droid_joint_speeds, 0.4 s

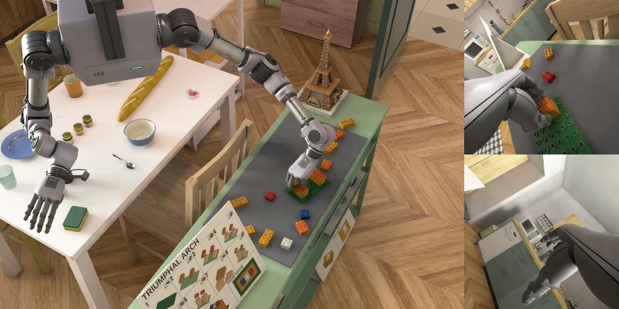R joints -17 17 137 152 53 -161, 454 -291 1103, 54 -45 -71, 79 -1 61, 96, tips 15 -12 123, 26 105 124, 5 106 125, -16 106 122, -40 102 103. L joints -8 52 64 98 -69 -102, 293 560 844, 2 1 -100, -43 90 0, 29, tips 15 -24 124, 22 -69 125, 5 -69 126, -12 -43 56, -28 -40 51. Torso joints 603. Base. Camera 1492 52 2356, -67 15 -72, 24 97 -3

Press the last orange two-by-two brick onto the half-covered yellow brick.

[0.00, 0.00, 0.00, 0.00, 0.00, 0.00, 0.00, 0.000, 0.000, 0.000, 0.000, 0.000, 0.000, 0.000, 0.000, 0.000, 0.000, 0.000, 0.000, 0.000, 0.000, 0.000, -0.10, 0.08, 0.14, 0.08, 0.05, 0.08, 0.54, 0.000, 0.028, 0.000, 0.003, -0.025, 0.000, 0.000, -0.024, 0.000, 0.000, 0.005, 0.010, 0.000, 0.003, 0.010, 0.001, 0.000, 0.000, 0.000]
